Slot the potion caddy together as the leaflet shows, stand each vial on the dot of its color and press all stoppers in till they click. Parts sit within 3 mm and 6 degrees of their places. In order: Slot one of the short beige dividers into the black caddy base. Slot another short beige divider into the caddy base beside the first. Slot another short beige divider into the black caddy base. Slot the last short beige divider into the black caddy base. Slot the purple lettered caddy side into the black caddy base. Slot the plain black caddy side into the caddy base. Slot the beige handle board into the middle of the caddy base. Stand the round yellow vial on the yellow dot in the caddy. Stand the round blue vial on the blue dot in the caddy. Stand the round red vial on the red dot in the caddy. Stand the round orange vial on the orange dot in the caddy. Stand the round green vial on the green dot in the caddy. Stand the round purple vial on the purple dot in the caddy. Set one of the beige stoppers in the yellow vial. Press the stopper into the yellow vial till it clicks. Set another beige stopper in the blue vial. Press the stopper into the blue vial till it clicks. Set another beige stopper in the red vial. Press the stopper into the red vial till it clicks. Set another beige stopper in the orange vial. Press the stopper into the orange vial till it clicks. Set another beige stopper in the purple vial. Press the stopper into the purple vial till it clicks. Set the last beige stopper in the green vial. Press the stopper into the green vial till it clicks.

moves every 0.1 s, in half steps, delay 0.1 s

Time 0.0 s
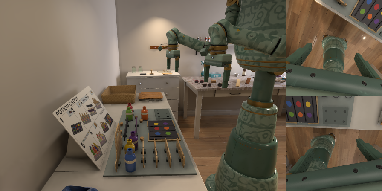C518 R549544522501600500471500596110e617509513 L580544428499600500472500596110e644506398

hold
R501500502
R504504507504498499500
R510512518512496495500
R517520532519496491500
R524526546526494491500e512506505
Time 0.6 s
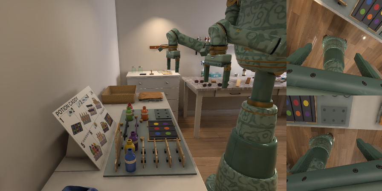C518 R550545524502600503470497595110e617510514 L579544428499600500472500596110e644506398

R530528559534490487500e517508504
R536528569541486483500e521510509
R541526581550480478500e525514513
R544520591557476474500e527514516
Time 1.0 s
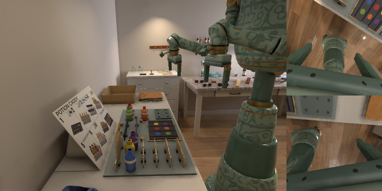C518 R555551536510596527462479590110e621512516 L579544428500600500472500596110e644506398

R546510600565472471500e531514518
R545496601568466465500e535514520
R539480598574460460500e540516521
R526460591580454455500e543516526
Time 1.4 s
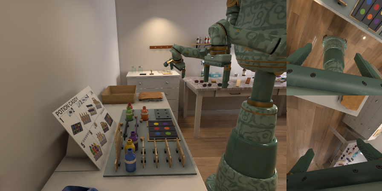C518 R565553556518571568438454564110e627515520 L579544428499600500472500596110e644506398

R503438577589444447500e543514532
R468408551598432436500e545512540
R427378507607422429500e543510550
R397360451618422425500
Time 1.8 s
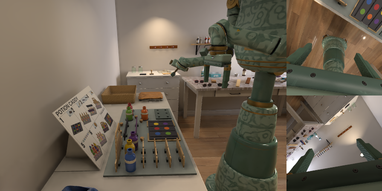C518 R565541572497512599407463502110e636518526 L579544428499600500472500596110e644506398

R388362388629428426500
R399380331638438431500
R428416293643446443500
R454458275642450457500
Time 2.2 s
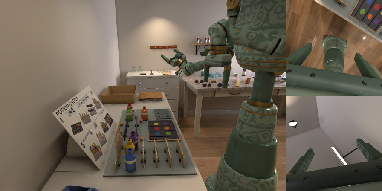C518 R543513552440450562420539453110e642518538 L579544428500600500472500596110e644506398

R471492279626450471500e483488572
R471512304597448477500e460484564
R461518333568446475500e440480549 L500498500
R457520355549446471500e428476539
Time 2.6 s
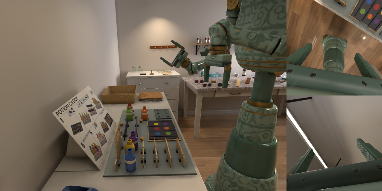C518 R535509508417446486448584487110e639517551 L580544428499600500472500596110e644506398

R461524372542448466500e422472535
R473532389542452463500e421468534
R487540405544454462500
R499544422545458461500
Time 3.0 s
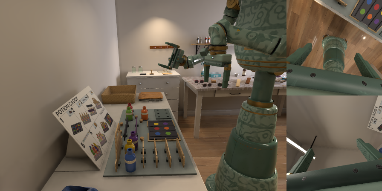C518 R527515480421477443470595502110e624512557 L579544428500600500472500596110e644506398

R506540437550462463500
R511520443550462470500e419446519
R517492446550460478500e412436515
R527468448548456485500e412428508
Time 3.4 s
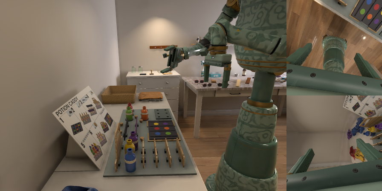C518 R527523466440518422490595529110e609503561 L580544428499600500472500596110e644506398

R539458459549456489500e416422504
R547454475549454492500
R551458495551454495500
R553462515551456498500
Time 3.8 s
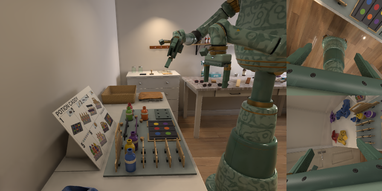C518 R534516457467550420484581557110e592488562 L579544428500600500472500596110e644506398

R553464531552458500500e451418505
R549466545551460501500e457416505
R543466556548460501500e466420506
R539466564547462502500e473426505
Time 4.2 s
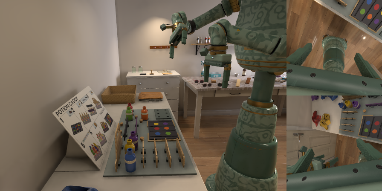C518 R545509463488577437463556574110e582472563 L579544428500600500472500596110e644506398

R533464569547466502500e480432507
R530464572544468502500e484434506
R524462571539470503500e489438509
R521464567535474501500e492444507
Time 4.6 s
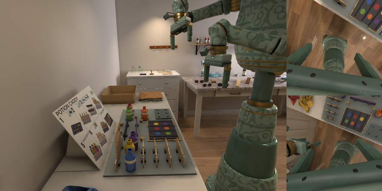C518 R551502477499593463443530576110e578457565 L579544428500600500472500596110e644506398

R517464562533476501500e494446505
R511466556528480502500e497452505
R509470550525482502500e500464506
R510472542523484502500
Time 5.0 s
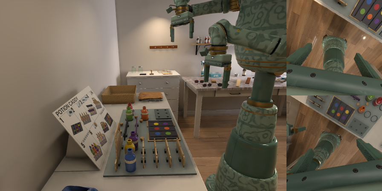C518 R554495490501599484430511570110e577447567 L580544428500600500472500596110e644506398

R509476535518486500500
R505482527513490500500
R504486520508494501500
R502492511506496500500
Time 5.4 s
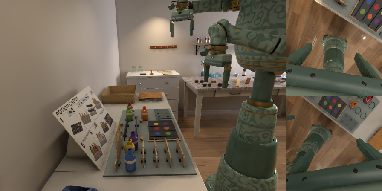C518 R555490498500600497423502563110e577442568 L580544428500600500472500596110e644506398

R501496504
hold
hold
hold
hold
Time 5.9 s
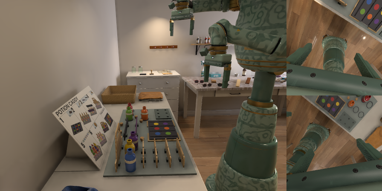C518 R556489500500600500422500562110e577441568 L579544428500600500472500596110e644506398

R503498500
hold
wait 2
L503494495500502500460
L505484485500504500460
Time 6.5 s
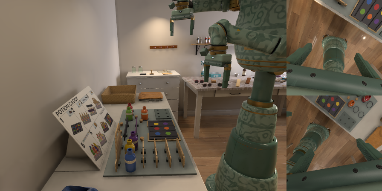C518 R556489500500600500422500562110e577440568 L579544428500600500472500596110e644506398

L510464460500508500460e499484450
L515442437500512500472e494458405
L522422412500516500500e497430374
L528412397502520499500e507414370
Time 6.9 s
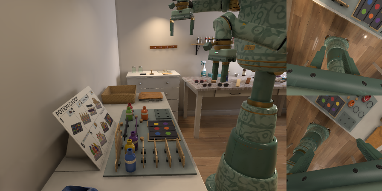C518 R556489500500600499422500562110e577441569 L581537421499600500477500597042e644502387

L529410390502522499500
L529412393500522497500e527414400
L528416394500522497500e533418413
L528418391500520497500e542426427
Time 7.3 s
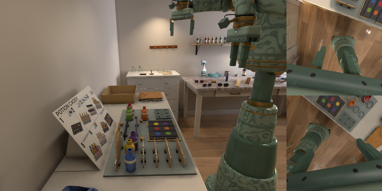C518 R556489499500600500422500562110e577441568 L587519399499600500493500600042e648485363

L528426391502520499500e548440443
L528430391500522500500e549438450
L529436390499522498500e550438454
L529440390499522498500
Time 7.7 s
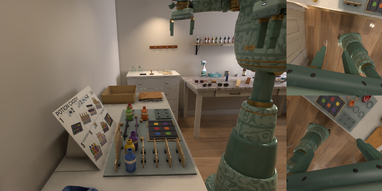C518 R556489499500600500422500562110e577441569 L593503376499600500508500600042e658471350

L529448393500522500500
L528456397500520500500e544456478
L525468407499518498500e532468485
L520478422499516498500
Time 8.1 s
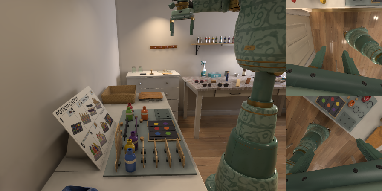C518 R556489500500600500422500562110e577441569 L600492353499600501524500597042e668460344

L515490450499510498500
L508496475
L503498492498502501500
hold
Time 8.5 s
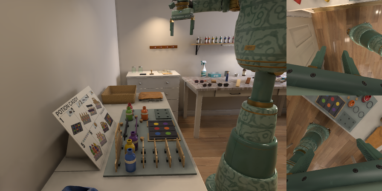C518 R556489499500600500422500562110e577441568 L603489342500600500531500595042e671458342

hold
L500500500
hold
B502499499
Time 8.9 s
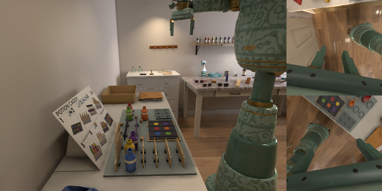C518 R556489499500600500422500562110e577441568 L603489341500600500532500595042e672458342

B505497497
B508495494
B511494491
B514492489
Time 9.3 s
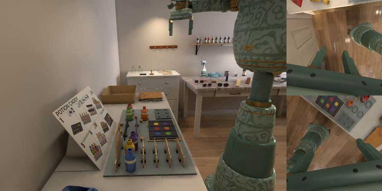C518 R554489501500600500422500563110e576441570 L599489343499600500533500594042e668458343

B517490487
B521488485
B523487484
B524486482
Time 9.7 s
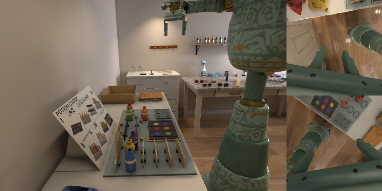C518 R546489508500600500425500566110e572441575 L585489348499600500537500593042e655458345

B526485481
B528484480
B528484479
B529483478
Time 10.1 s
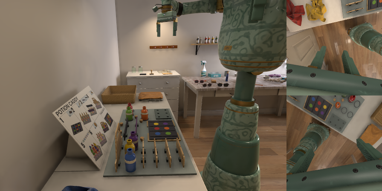C518 R535489518500600500429500570110e565441584 L565489356500600500542500591042e636458349

B529483479
B529483479
B527484480
B526485480
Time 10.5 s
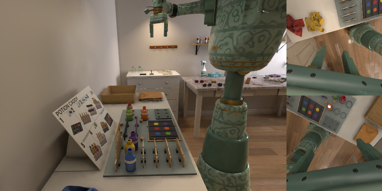C518 R524489531500600500433500575110e558441593 L543489367500600500548500588042e614458355

B525486482
B523487483
B521488485
B518489487
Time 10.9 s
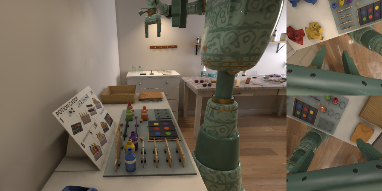C518 R516489541500600500438500578110e553441602 L526489376500600500552500585042e596458361

B516491489
B512493491
B509495493
B505497496
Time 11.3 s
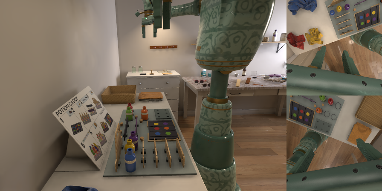C518 R511489548500600500440500580110e550441608 L516489383500600500555500584042e584458366

hold
hold
hold
R502502499 L502502499
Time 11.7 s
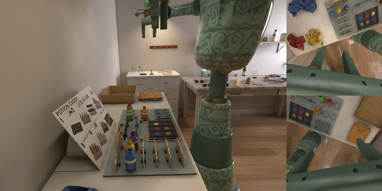C518 R511489548500600500440500580110e549441609 L515489383500600500555500583042e582458367

R500508500e500502500 L500506500e502498496
R498514501 L498514501e503500495
R501520502e501514502 L500522500e503508495
R503528500e501522502 L503528500e502514496
